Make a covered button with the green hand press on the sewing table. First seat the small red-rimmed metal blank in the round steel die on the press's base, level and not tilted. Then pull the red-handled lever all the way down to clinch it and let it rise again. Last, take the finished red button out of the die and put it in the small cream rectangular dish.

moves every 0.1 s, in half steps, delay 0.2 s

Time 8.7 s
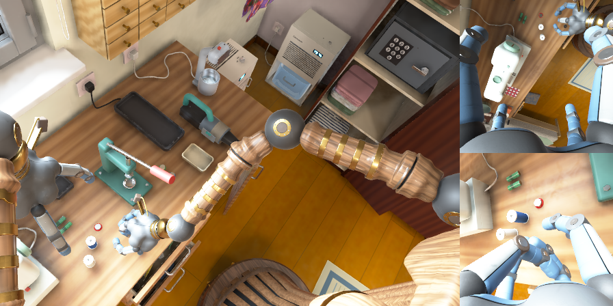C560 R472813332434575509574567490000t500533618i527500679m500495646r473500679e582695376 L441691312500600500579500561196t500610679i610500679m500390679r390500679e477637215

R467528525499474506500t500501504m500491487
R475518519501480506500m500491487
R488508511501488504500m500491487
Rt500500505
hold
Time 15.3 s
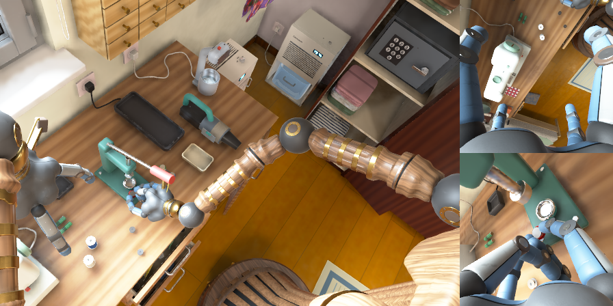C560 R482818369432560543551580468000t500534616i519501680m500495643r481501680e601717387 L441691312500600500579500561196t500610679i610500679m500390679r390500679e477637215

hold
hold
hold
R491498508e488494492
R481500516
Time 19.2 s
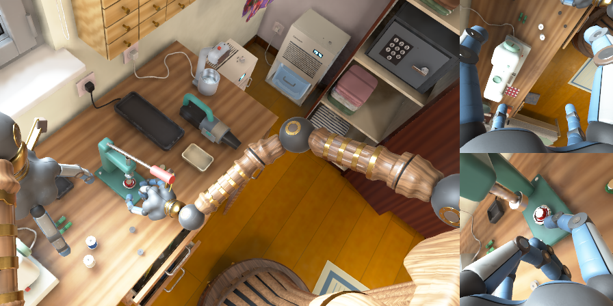C560 R483815370435559548548581465000t500535617i532500679m500496644r468500679e600716387 L441691311500600500579500561196t500610679i610500679m500390679r390500679e477637215

R488484480
R474474465
R463464452
R454458446498500498500t500499504
R447450444
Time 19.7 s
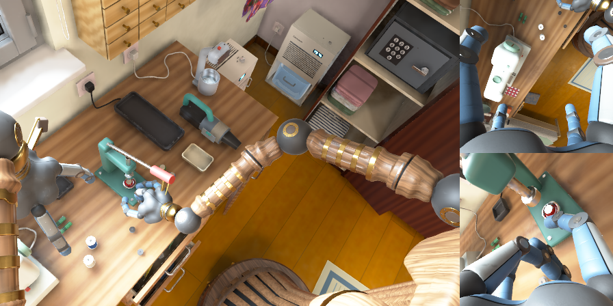C560 R479811365435559548548581465000t500535617i532500679m500496644r468500679e598715385 L441691312500600500579500561196t500610679i610500679m500390679r390500679e477637215

R447438442497500496500
R452428449497500495500t500499505e453456461
R462420457494498493500
R475410470492500491500
R489402486491500488500
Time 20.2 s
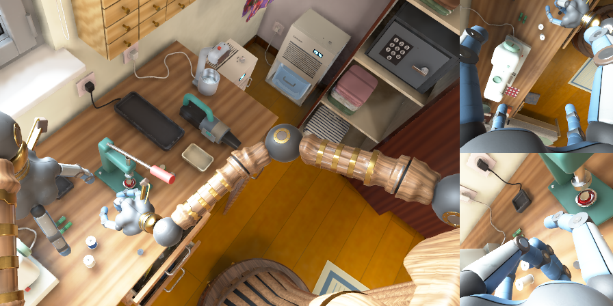C560 R465795350437563546551578463000t500535617i532500679m500496644r468500679e586708374 L441691312500600500579500561196t500610679i610500679m500390679r390500679e477637215

R502398500489500486500
R514398509489500486500e499436535
R522400518488500484500t500499504
R528402525488500484500
R535404529488500484500
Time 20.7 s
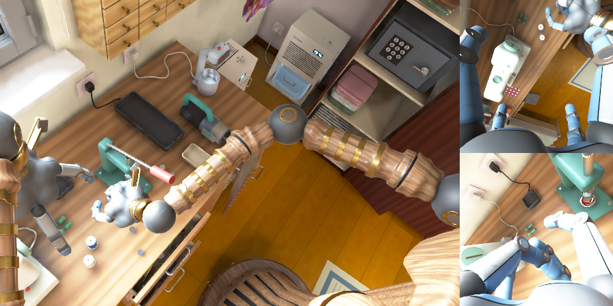C560 R464770348445574540559568457000t500535617i532500679m500496644r468500679e583692380 L441691312500600500579500561196t500610679i610500679m500390679r390500679e477637215

R542412534488500484500
R552422542489500486500t500500505e531452551
R561438548492502489500
R571456555494502491500
R575476554496500493500t500499505 L504498499
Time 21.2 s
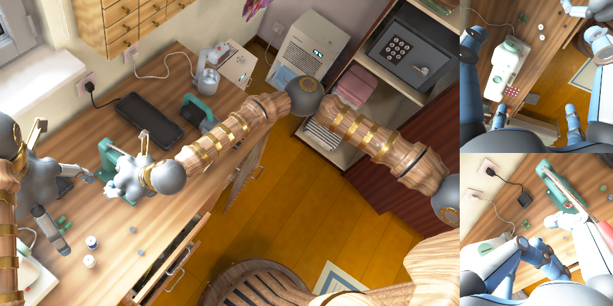C560 R475746357455584532568555451000t500535617i532500679m500496644r468500679e590677393 L441691312500600500579500561196t500610679i610500679m500390679r390500679e477637215

R571494548
R560510534499502496500
R540524514t500499504
R522530497
R509518494500500500500e500508498
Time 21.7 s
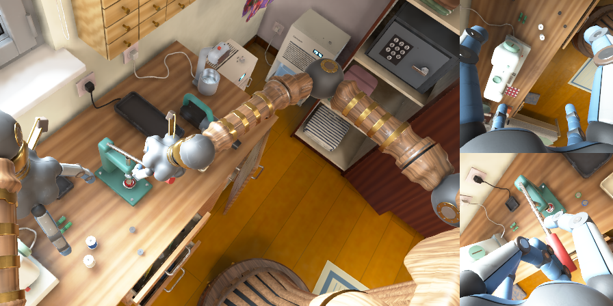C560 R492743368459586530570551449000t500535617i532500679m500496644r468500679e604675408 L441691312500600500579500561196t500610679i610500679m500390679r390500679e477637214

R504506499t500499505e498498498
Rm500498498
hold
R506502499m500499498
R511514496
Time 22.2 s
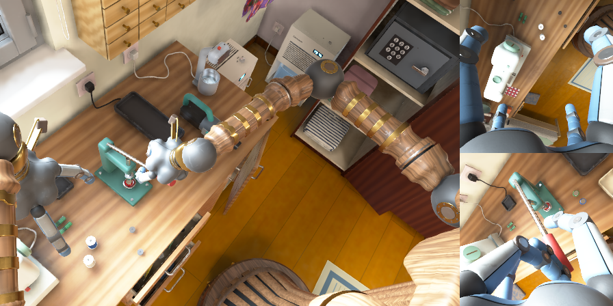C560 R493747367460587529570550449000t500535617i532500679m500496644r468500679e605676409 L441691311500600500579500561196t500610679i610500679m500390679r390500679e477637214

R516530490t500499504m500499498
R520542488
R521550485
R521556485t500499505
R521558485
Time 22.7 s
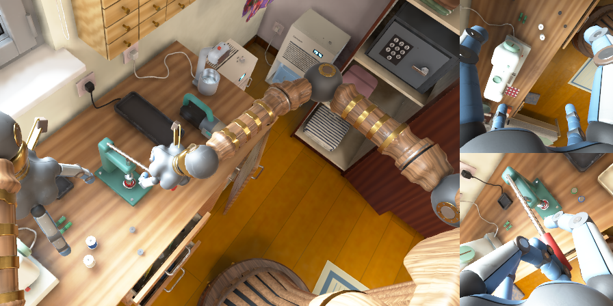C560 R496754366460587529570550449000t500535617i532500679m500496644r468500679e606680409 L441691312500600500579500561196t500610679i610500679m500390679r390500679e477637214

R518558488
R516558490
R512554491
R509546494
R507538496e496518491
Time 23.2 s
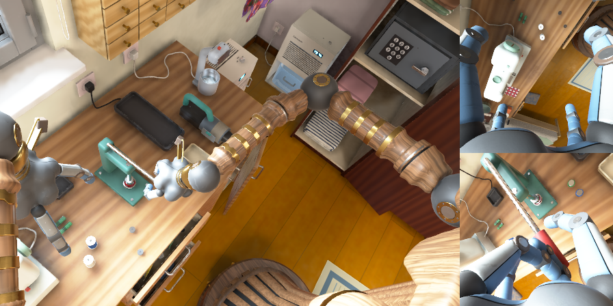C560 R500769363460587529570549449000t500535617i532500679m500495643r468500679e607689408 L441691312500600500579500561196t500610679i610500679m500390679r390500679e477637214

R505532497t500499504
R506528499
R506534499t500500505
R504534499t500500506
hold
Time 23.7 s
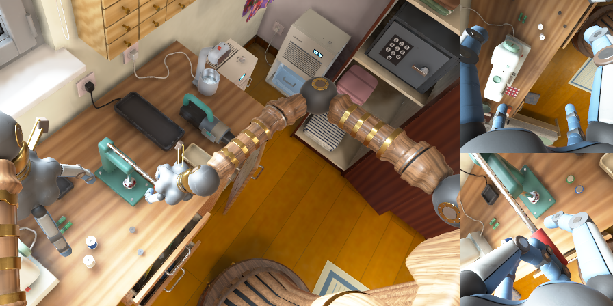C560 R501774362461588528571548448000t500534616i532500679m500493641r468500679e608692407 L441691311500600500579500561196t500610679i610500679m500390679r390500679e477637215

hold
hold
R502530502
R502532502t500500505
hold
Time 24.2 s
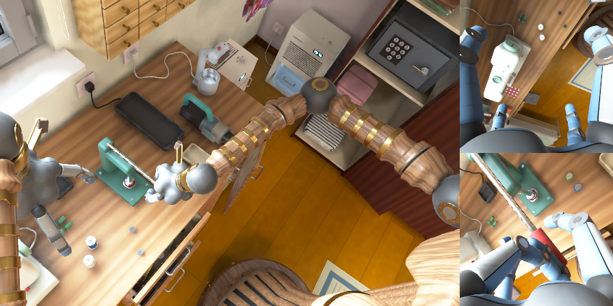C560 R501775362463589526572546448000t500534615i532500679m501492639r468500679e607692407 L441691311500600500579500561196t500610679i610500679m500390679r390500679e476637215

hold
R500510502
R499486504t500500506
R497460505t500500507
R495440505
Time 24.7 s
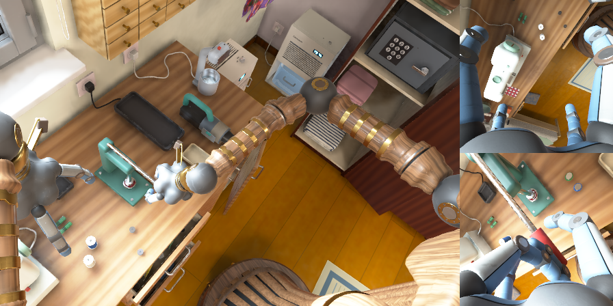C560 R501774362463589527572546448000t500534615i532500679m501493640r468500679e607692407 L441691312500600500579500561196t500610679i610500679m500390679r390500679e476637215

R493436508
R488438511
R484438513t500499505e490464500
R481440516t500499504e490462500
R479440519
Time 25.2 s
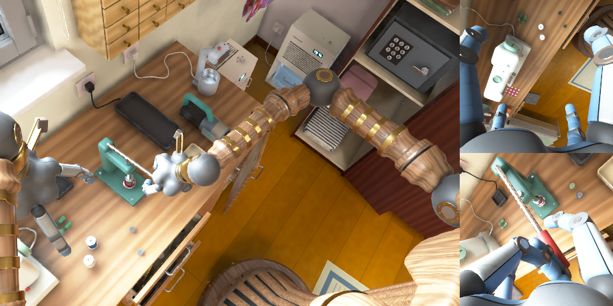C560 R498759364460587529570549449000t500535616i532500679m500496644r468500679e607685409 L441691311500600500579500561196t500610679i610500679m500390679r390500679e477637214

R480440521t500499505
R485446534501498504500
R490458551501492506500
R504484577502486510500
R515510593503480514500t500499506
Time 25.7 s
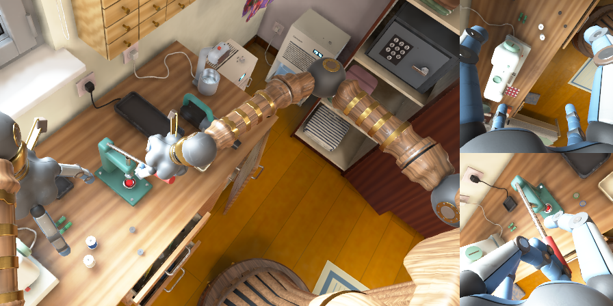C560 R492744371459586529571550450000t500536616i532500679m500496643r468500679e606675410 L441691311500600500579500561196t500610679i610500679m500390679r390500679e477637215

R521530598503476516500e586522549
R519542592504474518500t500499505
R513562571506472517500
R507582545506470517500
R502594518504468520500
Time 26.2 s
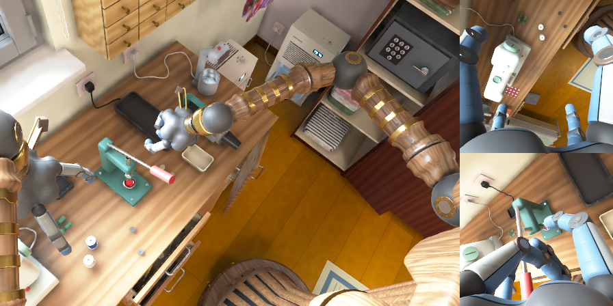C560 R495750395443580521572560466000t500536616i532500679m500497644r468500679e627678422 L441691312500600500579500561196t500610679i610500679m500390679r390500679e477637214

R500602498504470520500
R497604486504472518500
R496604480503474516500
R495604478503474516500
R495604477503474516500 L504498499
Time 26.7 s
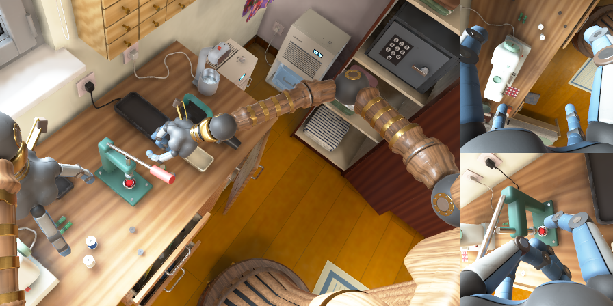C560 R493773397429570508569571487000t500536616i532500679m500496644r468500679e639697423 L441691312500600500579500561196t500610679i610500679m500390679r390500679e477637214

R495602477503474516500
R493602475503476514500t500499504
R488598474502482512500
R484590473502488508500t500499505
R486572474501494504500
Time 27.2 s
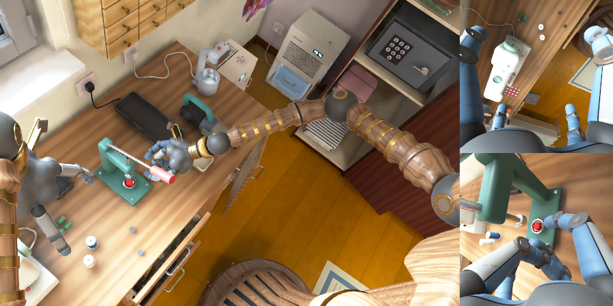C560 R490804390420560491559580506000t500536616i532500679m500496644r468500679e639713416 L441691312500600500579500561196t500610679i610500679m500390679r390500679e477637214

R489550478
R495524487
R501506496
hold
hold
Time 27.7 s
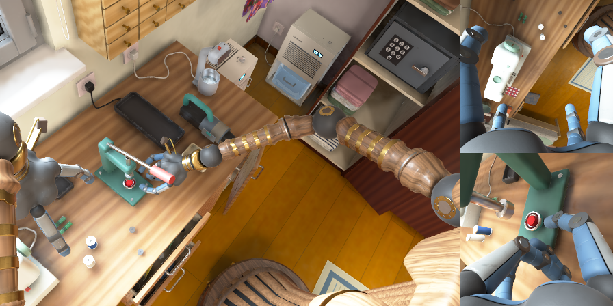C560 R487818385419557487557582509000t500536616i532500679m500496644r468500679e633723407 L441691311500600500579500561196t500610679i610500679m500390679r390500679e477637214

Rt500499504
hold
Rt500499505
R500496500
hold
R502498500
hold
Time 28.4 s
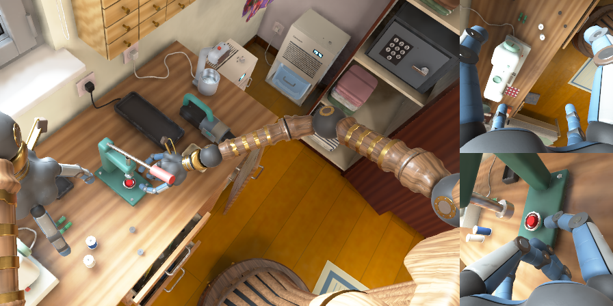C560 R487818385419558488557582508000t500536616i532500679m500497644r468500679e632723407 L441691312500600500579500561196t500610679i610500679m500390679r390500679e477637214

hold
R483500495t500498502
R463504491
R457504491
R462506494t500498502
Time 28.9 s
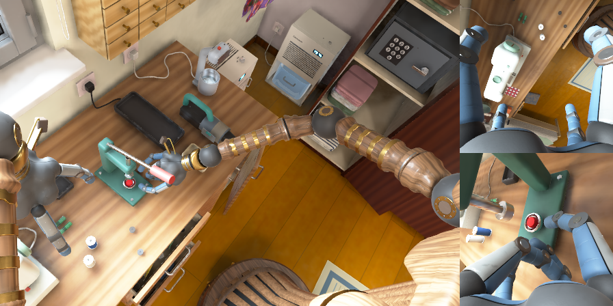C560 R485818385419557488557582508000t500535617i532500679m500497644r468500679e630723406 L441691312500600500579500561196t500610679i610500679m500390679r390500679e477637214

R475506499
R490504502t500499503
R499502506t500500504
R501500506
R500498508t500500504
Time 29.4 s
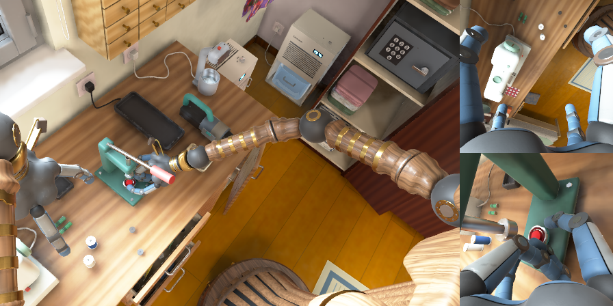C560 R476821384419558487557582508000t500534616i532500679m500495643r468500679e620722401 L441691311500600500579500561196t500610679i610500679m500390679r390500679e477637214

R500496508t500499501
hold
hold
R505498495
R505500493t500500502
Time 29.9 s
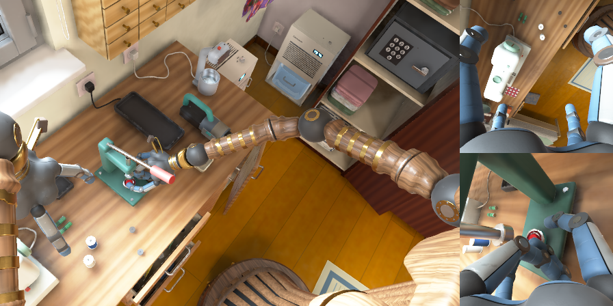C560 R475821386419558488557582508000t500534616i532500679m500496644r468500679e618720400 L441691312500600500579500561196t500610679i610500679m500390679r390500679e477637214

R503502495t500500503
R504504499t500500504
Rt500500504
Rt500500505r500501500
Rr500502500
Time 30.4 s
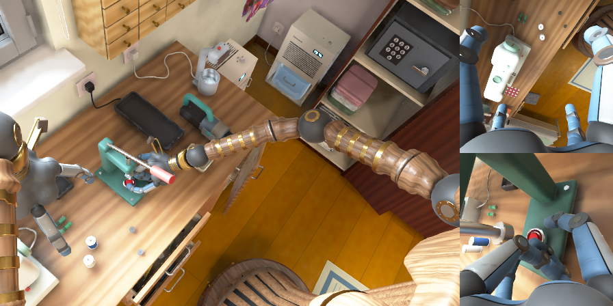C560 R475821385419558488557582508000t500534616i532500679m500496643r468499679e619721400 L441691312500600500579500561196t500610679i610500679m500390679r390500679e477637214

Rt500499501r500503500
Rt500498502
Rt500498502r499503500
Rt500499501
R504500499t500499502
Rt500500503
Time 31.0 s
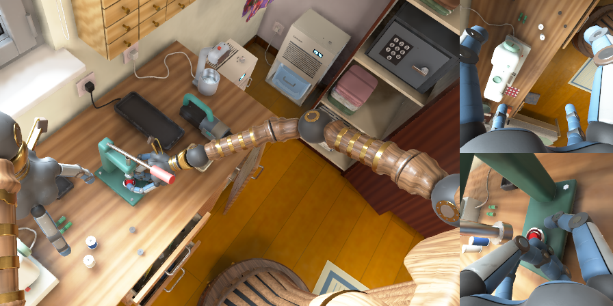C560 R475821385419557488557582508000t500534616i532500679m500496644r468500679e619721400 L441691312500600500579500561196t500610679i610500679m500390679r390500679e477637214

Rr499501501
Rt500500504
Rr500501501
Rt500499501r502501500
hold
hold
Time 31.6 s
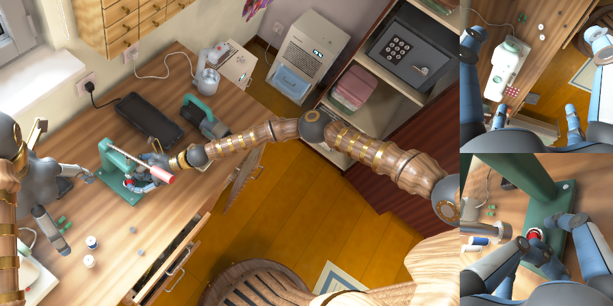C560 R475821386419557488557582508000t500535617i532500679m500497644r468500679e619721400 L441691312500600500579500561196t500610679i610500679m500390679r390500679e477637214

hold
Rt500499502r501501500
Rt500500503
Rt500500504r501501500
Rt500500504r502501500
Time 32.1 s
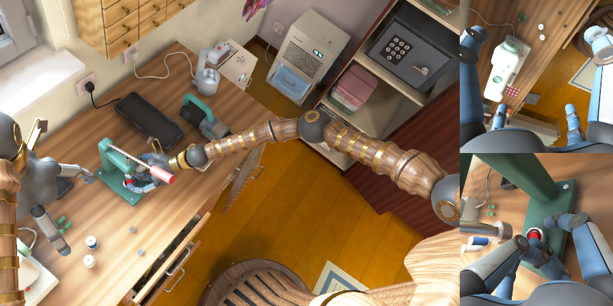C560 R475822385419558488557582508000t500534616i532500679m500496643r469500679e619721400 L441691312500600500579500561196t500610679i610500679m500390679r390500679e477637214

Rt500500504
hold
Rt500499501
Rt500498501r501501500
Rr501501500
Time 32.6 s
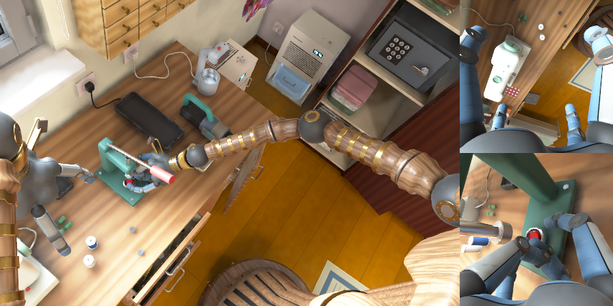C560 R475822385419558488557582508000t500535617i532500679m500497644r471500679e619721400 L441691312500600500579500561196t500610679i610500679m500390679r390500679e477637214

hold
Rt500500502r501501500
Rt500500503r501501500
Rr502501500
Rt500500504
hold
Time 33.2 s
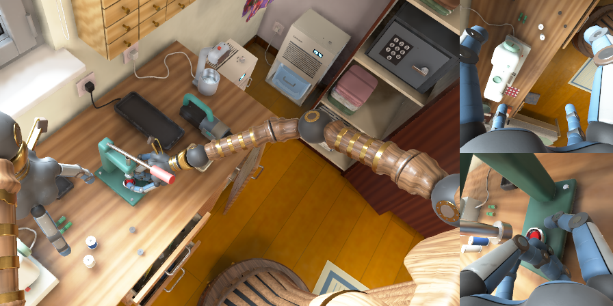C560 R475822385419558488557582508000t500534616i532500679m500496643r472500679e619721400 L441691312500600500579500561196t500610679i610500679m500390679r390500679e477637214

Rt500499501
hold
hold
Rr502501500
Rt500500502
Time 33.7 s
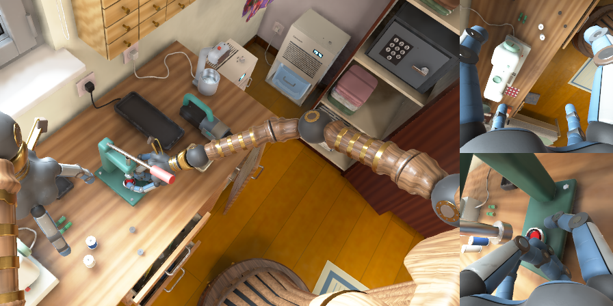C560 R475822385419557488557582508000t500534616i532500679m500496644r472500679e619721400 L441691312500600500579500561196t500610679i610500679m500390679r390500679e477637214

Rt500500503
hold
Rt500500504
hold
Rt500500505r502501500
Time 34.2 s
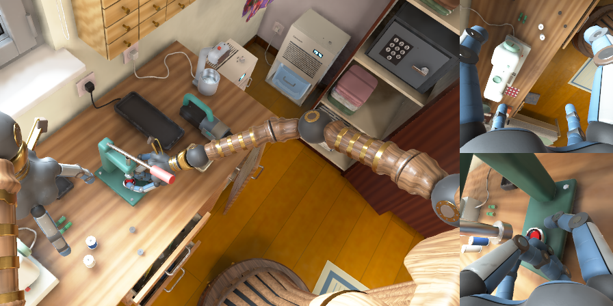C560 R475822385419557488557582508000t500534616i532500679m500496643r473499680e619721400 L441691312500600500579500561196t500610679i610500679m500390679r390500679e477637214

Rt500499501
hold
hold
hold
hold
